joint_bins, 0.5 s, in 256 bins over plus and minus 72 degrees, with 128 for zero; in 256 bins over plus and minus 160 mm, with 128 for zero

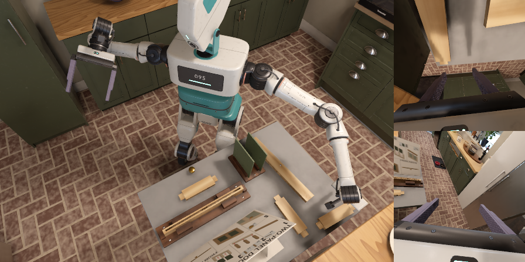R joints 31 84 26 133 -91 91 12, 411 -356 465, 85 7 -53, 30 -88 37, 128. L joints 77 73 -97 53 -110 92 -54, 298 743 74, -45 34 -82, -59 -80 -1, 81. Torso joints 335. Base. Camera 887 258 1171, -52 -20 -83, -33 94 -2

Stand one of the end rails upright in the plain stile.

128 128 128 128 128 129 128 255 128 128 128 127 128 128 128 161 128 128 128 118
